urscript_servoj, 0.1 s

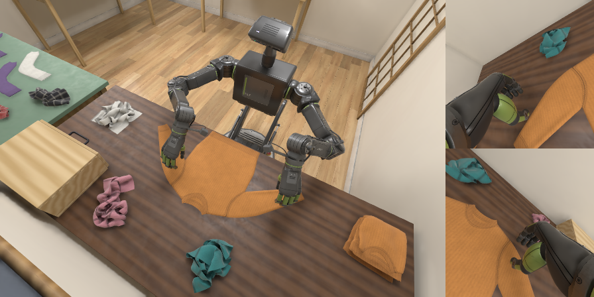R joints 89 25 -68 74 -123 84 -136, 643 -132 125, -1 0 -100, 100 0 -1, 39, tips 15 20 124, 21 74 126, 4 74 126, -12 75 122, -27 77 109. L joints 80 44 -49 91 49 -101 48, 580 303 156, 0 0 -100, -94 -34 0, 40, tips 15 -20 124, 21 -74 125, 4 -74 125, -12 -75 122, -27 -77 109. Torso joints 243. Base. Camera 955 217 886, -51 -23 -83, -48 88 5
servoj([1.5534, 0.4375, -1.1908, 1.2887, -2.1551, 1.4659, -2.3749]) # right
rq_move(151) # right
set_thumb([0.015, 0.020, 0.124]) # right
set_index([0.021, 0.074, 0.126]) # right
set_middle([0.004, 0.074, 0.126]) # right
set_ring([-0.012, 0.075, 0.122]) # right
set_little([-0.027, 0.077, 0.109]) # right
servoj([1.3984, 0.7707, -0.8599, 1.5816, 0.8612, -1.7695, 0.8438]) # left
rq_move(150) # left
set_thumb([0.015, -0.020, 0.124]) # left
set_index([0.021, -0.074, 0.125]) # left
set_middle([0.004, -0.074, 0.125]) # left
set_ring([-0.012, -0.075, 0.122]) # left
set_little([-0.027, -0.077, 0.109]) # left
set_torso([0.243])
set_base([0.000, 0.000, 0.0000])

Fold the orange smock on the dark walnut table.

servoj([1.5348, 0.4162, -1.2032, 1.2383, -2.1715, 1.4215, -2.3907]) # right
rq_move(149) # right
set_thumb([0.015, 0.019, 0.124]) # right
set_index([0.021, 0.074, 0.125]) # right
set_ring([-0.012, 0.076, 0.122]) # right
servoj([1.3776, 0.6778, -0.8888, 1.5071, 0.8281, -1.6864, 0.8072]) # left
rq_move(149) # left
set_thumb([0.015, -0.019, 0.124]) # left
set_index([0.021, -0.075, 0.125]) # left
set_base([0.000, 0.000, 0.0002])
